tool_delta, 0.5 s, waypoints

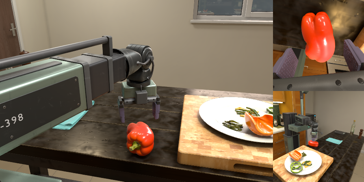R 5 345 651, 1 100 0, 98 -1 19, 94. Base. Camera 453, 0 38 93, 100 1 0

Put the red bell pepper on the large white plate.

R500499581 B500500500
